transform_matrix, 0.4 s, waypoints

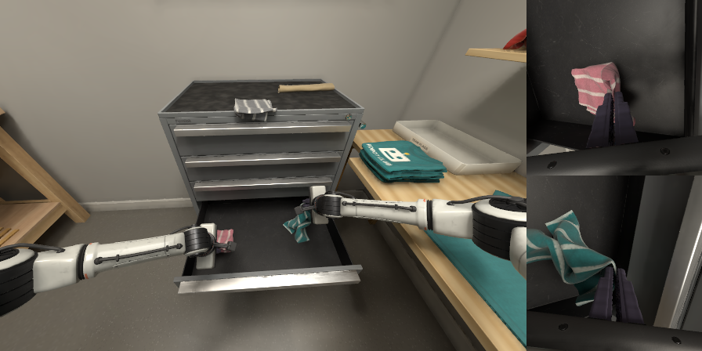R 650 -217 594, 68 2 -73, 73 1 68, 6. L 503 156 520, 40 0 -92, -92 -2 -40, 4. Base. Head -3 40. Camera 155 -4 1175, 77 -4 -64, -5 -100 0
right matrix: -0.016 0.734 0.679 0.650 1.000 0.006 0.017 -0.217 0.009 0.679 -0.734 0.594; gripper: 0.006
left matrix: 0.016 -0.918 0.396 0.503 -1.000 -0.018 -0.002 0.156 0.009 -0.396 -0.918 0.520; gripper: 0.004
base: 0.000 0.000 0.000
head: -0.052 0.697

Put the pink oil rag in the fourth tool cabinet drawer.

right matrix: -0.016 0.734 0.679 0.650 1.000 0.006 0.017 -0.218 0.009 0.680 -0.734 0.594; gripper: 0.004
left matrix: 0.008 -0.936 0.351 0.485 -1.000 -0.009 -0.002 0.154 0.005 -0.351 -0.936 0.500
